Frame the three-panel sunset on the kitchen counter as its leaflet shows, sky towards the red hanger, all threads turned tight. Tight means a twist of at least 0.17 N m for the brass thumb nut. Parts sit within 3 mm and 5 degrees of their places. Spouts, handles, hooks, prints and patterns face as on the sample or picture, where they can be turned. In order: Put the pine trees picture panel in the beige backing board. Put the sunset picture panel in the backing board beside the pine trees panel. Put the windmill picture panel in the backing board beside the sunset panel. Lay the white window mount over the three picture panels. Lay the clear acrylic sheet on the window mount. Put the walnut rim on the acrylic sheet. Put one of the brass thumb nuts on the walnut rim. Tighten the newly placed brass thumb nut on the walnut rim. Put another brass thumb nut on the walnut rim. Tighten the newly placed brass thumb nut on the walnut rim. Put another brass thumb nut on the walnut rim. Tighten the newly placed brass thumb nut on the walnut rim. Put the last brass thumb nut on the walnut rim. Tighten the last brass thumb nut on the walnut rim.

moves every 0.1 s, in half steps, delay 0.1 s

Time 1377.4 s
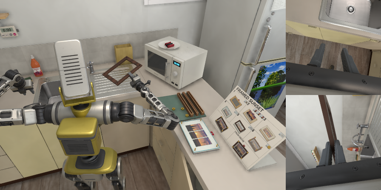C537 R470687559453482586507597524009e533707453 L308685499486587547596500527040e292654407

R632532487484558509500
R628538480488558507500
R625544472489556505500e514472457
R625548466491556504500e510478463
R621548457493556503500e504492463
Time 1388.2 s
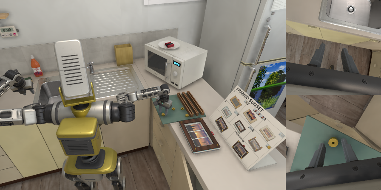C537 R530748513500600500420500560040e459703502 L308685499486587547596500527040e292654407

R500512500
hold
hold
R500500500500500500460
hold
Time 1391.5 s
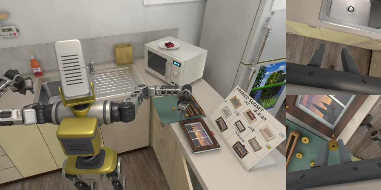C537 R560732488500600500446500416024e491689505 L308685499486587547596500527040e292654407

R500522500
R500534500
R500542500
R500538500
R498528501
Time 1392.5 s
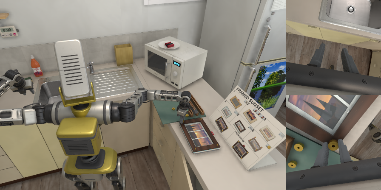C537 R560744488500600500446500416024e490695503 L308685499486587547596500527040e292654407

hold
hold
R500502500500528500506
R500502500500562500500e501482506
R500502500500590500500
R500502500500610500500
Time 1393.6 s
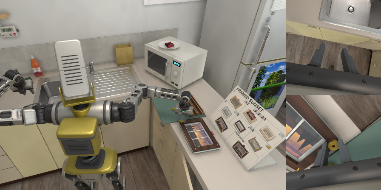C537 R560744488500600500408500539024e490688505 L308685499486587547596500528040e292654407

R500502500500620500500
R500500500500618500500
R500500500500618500500
R500500500500620500500e499484503
R500500500500620500500
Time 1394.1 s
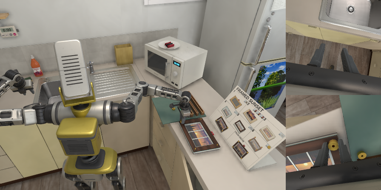C537 R560744488500600500494500600024e490684506 L308685499486587547596500527040e292654407

R500500500500618500500
R500500500500618500500
R500500500500620500500e501486502
R500500500500620500500
R500500500500618500500
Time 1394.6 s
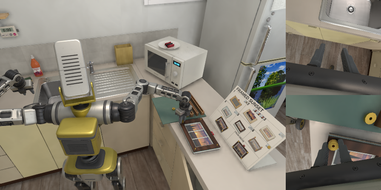C537 R560744488500600500587500550024e491680507 L308685499486587547596500528040e292654407

R500500500500618500500
R500500500500620500500
R500498500500620500500e504486500
R500498500500620500500
R500498500500618500500
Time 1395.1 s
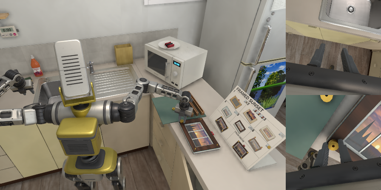C537 R560744488500600500583500444024e491678507 L308685499486587547596500527040e292654407

R500498500500618500500
R500498500500616500500
R500498500500600500500
R500498500500576500500e504486500
R500498500500544500500 Le500500500
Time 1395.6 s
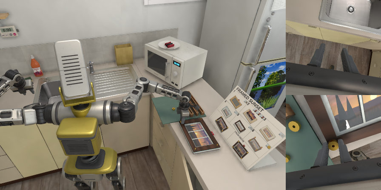C537 R560744488500600500497500400024e491677507 L308685499486587547596500528040e292654407

R500498500500512500510e502498499
R500498500500476500500
R498500501500444500500
R501500502500414500500
R500500500500394500500
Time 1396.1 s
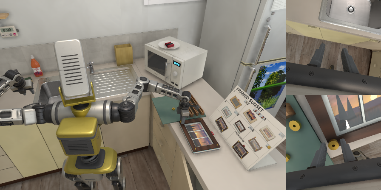C537 R560744488500600500513500401034e492676507 L308685499486587547596500527040e292654407

R500500500500386500500
R500500500500382500500e500502500
R500500500500382500500
R500500500500382500500
R500500500500382500500
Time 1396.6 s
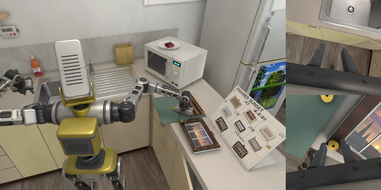C537 R560744488500600500593500464034e491677507 L308685499486587547596500528040e292654407

R500500500500382500500
R499500498500384500500e502504499
R500500500500384500500
R500500500500382500500
R500500500500382500500
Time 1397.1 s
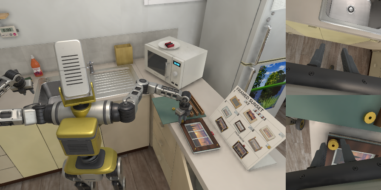C537 R560744488500600500574500567034e491680507 L308685499486587547596500527040e292654407

R500500500500382500500
R500502500498382501500e497510499
R500500500500382500500
R500500500500382500500
R500500500500382500500
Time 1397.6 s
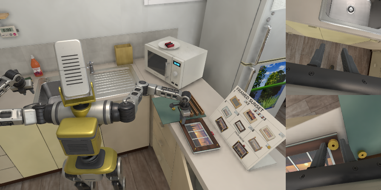C537 R560744488500600500474500597034e491683506 L308685499486587547596500527040e292654407

R500500500500382500500
R500500500500384500500e499512498
R500500500500384500500
R500500500500382500500
R500500500500382500500
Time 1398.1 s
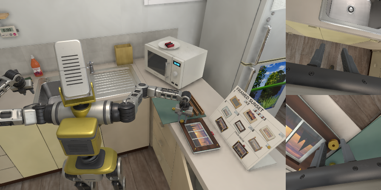C537 R560744488500600500402500521034e490687506 L308685499486587547596500528040e292654407

R500500500500382500500e498516496
R500500500500386500496
R500500500500404500500
R500502500500428500500
R500500500500462500500
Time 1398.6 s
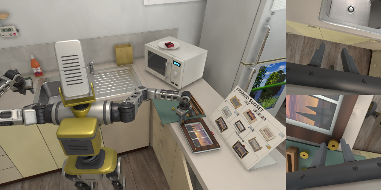C537 R560744488500600500429500430034e490692504 L308685499486587547596500527040e292654407

R500500500500488500500
hold
R500500500500500500496
hold
R500500500500500500496
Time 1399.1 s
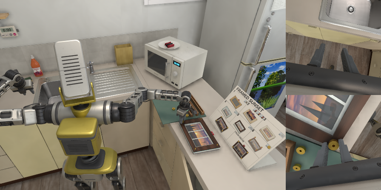C537 R560744488500600500437500422026e490694504 L308685499486587547596500527040e292654407

hold
R500500500500500500496
hold
R500500500500504500500
R500500500500528500500
R500500500500556500500e498484505
R500500500500584500500
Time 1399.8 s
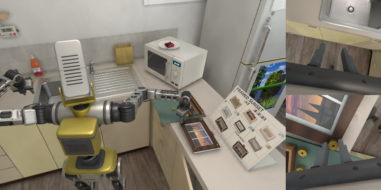C537 R560744488500600500427500432024e490693504 L308685499486587547596500527040e292654407

R500500500500606500500
R500500500500616500500
R500500500500618500500e500480504
R500500500500618500500
R500500500500618500500
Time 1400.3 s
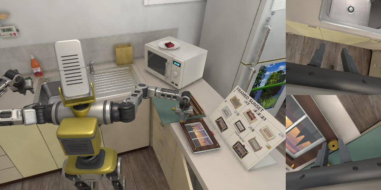C537 R560744488500600500403500525024e490688505 L308685499486587547596500527040e292654407

R500500500500618500500
R500500500500618500500e500480504
R500500500500618500500
R500500500500618500500
R500500500500616500500
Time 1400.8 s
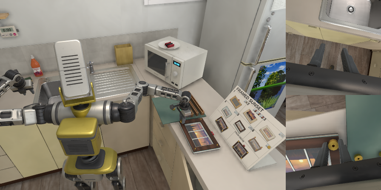C537 R560744488500600500479500598024e490683506 L308685499486587547596500528040e292654407

R500500500500616500500
R500500500500618500500e503486501
R500500500500618500500
R500500500500618500500
R500500500500618500500
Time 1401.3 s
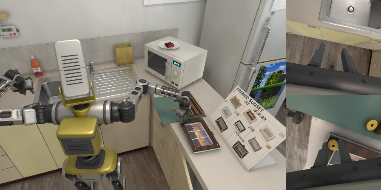C537 R560744488500600500577500563024e491680507 L308685499486587547596500527040e292654407

R500500500500618500500
R500500500500618500500e504486500
R500500500500618500500
R500500500500618500500
R500500500500618500500
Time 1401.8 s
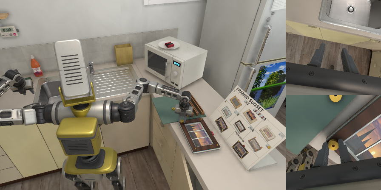C537 R560744488500600500592500460024e491678507 L308685499486587547596500527040e292654407

R500502500500618500500
R500502500500618500500
R500502500500614500500e504486500
R500500500500596500500
R500500500500572500500
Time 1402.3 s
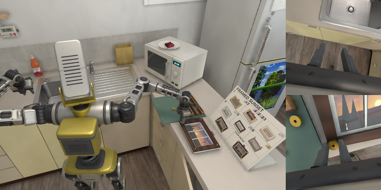C537 R560744488500600500509500400024e492676507 L308685499486587547596500528040e292655407

R500500500500540500500
R500500500500510500510
R500500500500476500500
R500500500500444500500
R500500500500414500500
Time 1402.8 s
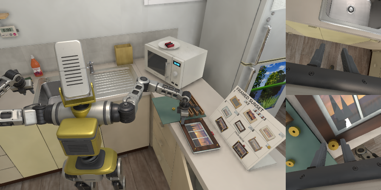C537 R560744488500600500497500400034e492676507 L308685499486587547596500527040e292655407

R500500500502394499500
R500500500502386499500
R500500500500382500500e502502499
R500500500500382500500
R500500500500382500500
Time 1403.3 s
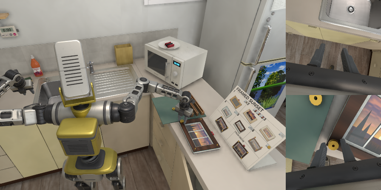C537 R560744488500600500583500444034e491677507 L308685499486587547596500527040e292655407

R500500500500382500500
R500500500500382500500
R500502500500384500500
R500502500500384500500e496508500
R500500500500382500500
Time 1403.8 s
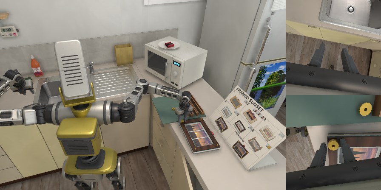C537 R560744488500600500588500548034e491680507 L308685499486587547596500527040e292655407

R500500500500382500500
R500500500500382500500e496508500
R500500500500382500500
R500500500500382500500
R500500500500382500500
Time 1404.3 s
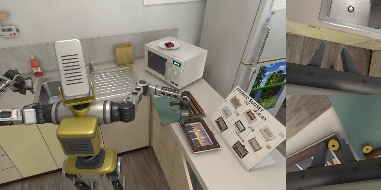C537 R560744488500600500497500600034e491682506 L308685499486587547596500527040e292654407

R500500500500382500500e497512499
R500500500500384500500
R500500500500384500500
R500500500500382500500e499510498
R500500500500382500500
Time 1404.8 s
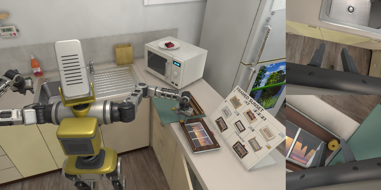C537 R560744488500600500410500543034e490687506 L308685499486587547596500528040e292654407

R500500500500382500500
R500500500500382500500
R500500500500386500496
R500500500500404500500
R500500500500428500496e501508497
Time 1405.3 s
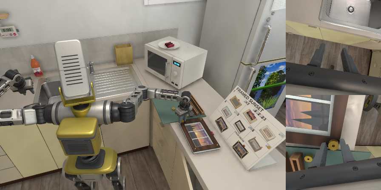C537 R560744488500600500419500441030e490691504 L308685499486587547596500527040e292654407

R500500500500462500496
R500500500500488500496
R500500500500498500496
hold
R500500500500500500496
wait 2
R500500500500528500500
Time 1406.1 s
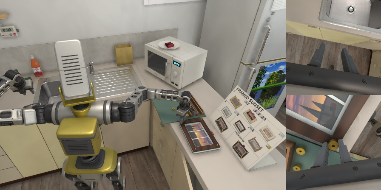C537 R560744488500600500437500423024e490693504 L308685499486587547596500527040e292654407

R500500500500558500500
R500502500500584500500
R500502500500604500500
R500502500500614500500
R500502500500616500500e498480505
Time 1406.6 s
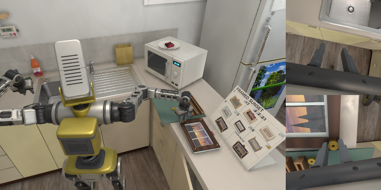C537 R560744488500600500404500471024e490690505 L308685499486587547596500527040e292654407

R500502500500616500500
R500504500500616500500
R500504500500616500500
R500504500500616500500e502482504
R500504500500616500500
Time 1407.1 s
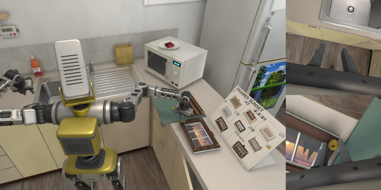C537 R560744488500600500430500571024e490686506 L308685499486587547596500527040e292654407

R500504500500616500500
R500506500500616500500
R500506500500616500500
R500506500501616502500e503486501
R500506500501616502500
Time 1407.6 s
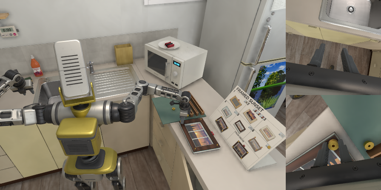C537 R560744488500600500530500595024e491682506 L308685499486587547596500528040e292654407

R500508500500616500500
R500508500500614500500
R500508500500596500500
R500508500500570500500
R500508500500538500500
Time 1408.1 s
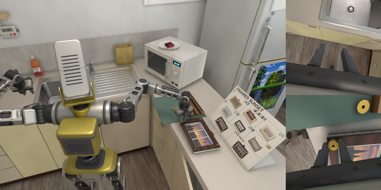C537 R560744488500600500597500524024e491679507 L308685499486587547596500527040e292654407

hold
R500508500501502502500
hold
hold
R500508500500524500500e498496501
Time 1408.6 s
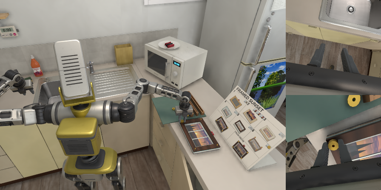C537 R560744488500600500600500507024e491679507 L308685499486587547596500527040e292654407

R500508500500554500500e498494501
R500508500500582500500e498496501
R500508500500600500500e500496500
R500508500501610502500e500498500
R500508500501608502500e500498500
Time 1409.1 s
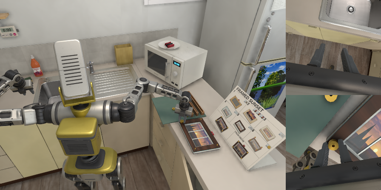C537 R560745488501600500588499453024e491677507 L308685499486587547596500527040e292654407

R500508500500592500500e500498500
R500508500500568500500e500498500
R500508500501538502500
hold
hold
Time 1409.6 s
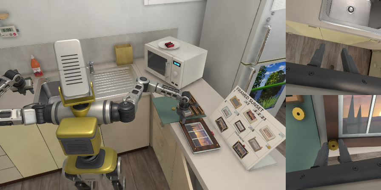C537 R560745488500600500534500406024e492676507 L308685499486587547596500527040e292654407

R500506500498526501500
R500506500498552501500
R500506500500562500500
R500506500500560500500
R500504500500538500500
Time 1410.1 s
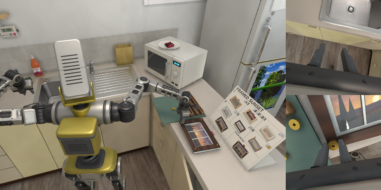C537 R560745488500600500503500400024e492676507 L308685499486587547596500528040e292654407

R500500500500508500510
R500500500500466500500
R500500500500430500500
R500500500500404500500e500502500
R500500500500390500500
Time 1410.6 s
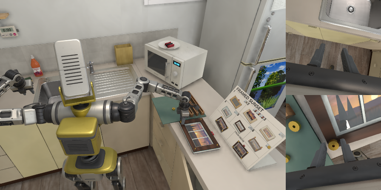C537 R560745488500600500512500401034e491676507 L308685499486587547596500528040e292654407

R500500500500382500500
R500500500500380500500e500502500
R500500500500382500500
R500500500500382500500
R500500500500380500500
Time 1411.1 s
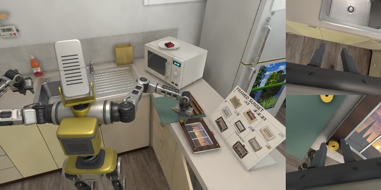C537 R560745488500600500593500464034e491677507 L308685499486587547596500527040e292654407

R500500500500380500500e502504499
R500500500500382500500
R500500500500382500500
R500500500500380500500
R500500500500380500500
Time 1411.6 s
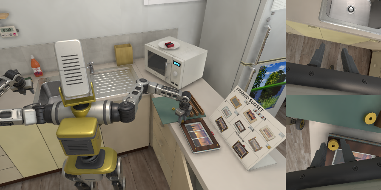C537 R560745488500600500574500567034e491679507 L308685499486587547596500527040e292654407

R500500500500382500500e497510499
R500500500500382500500
R500500500500380500500
R500502500500382500496e497512499
R500502500500396500500
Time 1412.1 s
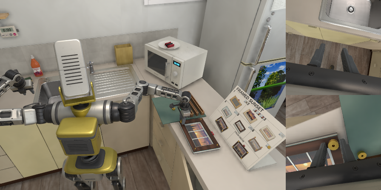C537 R560744488500600500472500596034e491683506 L308685499486587547596500527040e292654407

R500500500500414500500
R500500500500450500496
R500500500
R500500500500498500496
hold
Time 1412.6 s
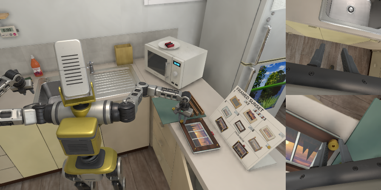C537 R560745488500600500421500562026e490685506 L308685499486587547596500528040e292654407

R500500500500500500496
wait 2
R500500500500524500500
R500502500500552500500
R500504500500576500500e499488503
R500504500500590500500
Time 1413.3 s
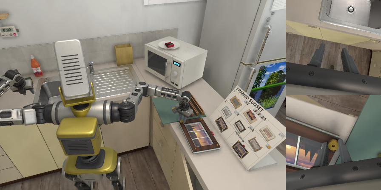C537 R560745488500600500434500575024e490685506 L308685499486587547596500527040e292654407

R500506500500584500500
R500506500500566500500
R500506500500536500500
hold
R500504500
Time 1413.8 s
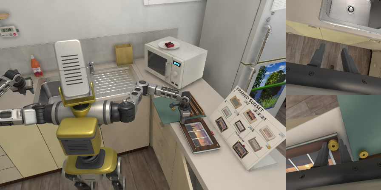C537 R560745488500600500489500599024e491683506 L308685499486587547596500528040e292654407

R500504500501502502500
hold
R500504500500504500500
R500504500500512500500
R500504500500522500500
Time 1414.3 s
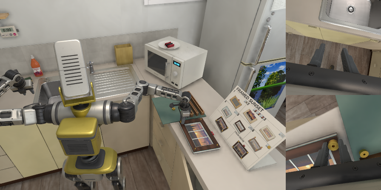C537 R560745488500600500491500600024e491682506 L308685499486587547596500527040e292654407

R500504500500526500500
R500504500500526500500
R500504500500518500500
hold
hold
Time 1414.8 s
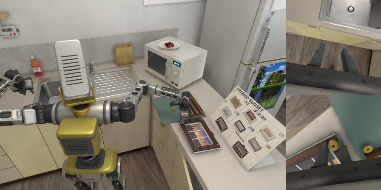C537 R560745488500600500510500599024e491682506 L308685499486587547596500527040e292654407

R500504500501500502504
R500504500501502502500
R500504500500512500500
R500504500500524500500
R500506500500530500500
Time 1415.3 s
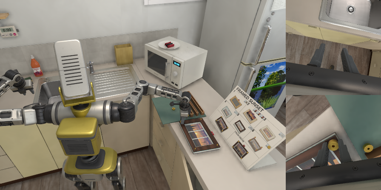C537 R560745488500600500514500599024e491682506 L308685499486587547596500527040e292654407

R500506500500530500500
R498506501500520500500e503490501
hold
hold
hold
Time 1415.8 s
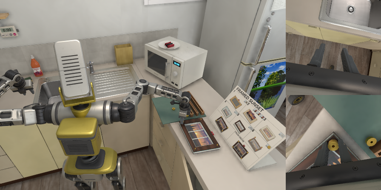C537 R560745488501600500532500595024e491680507 L308685499486587547596500528040e292654407

hold
R500506500501502502500
R500506500501514502500
R500506500500526500500
R500506500500530500500
R498506501500528500500
R498506501501518502500
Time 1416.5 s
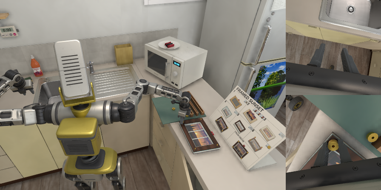C537 R560745488500600500546500589024e491680507 L308685499486587547596500527040e292654407

hold
hold
hold
R500506500500502500500
R500506500500508500500
R500506500500514500500
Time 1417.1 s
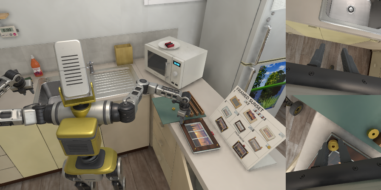C537 R560745488500600500553500585024e491680507 L308685499486587547596500527040e292654407

R500506500500518500500
R500506500500518500500
hold
hold
R500506500501504502511
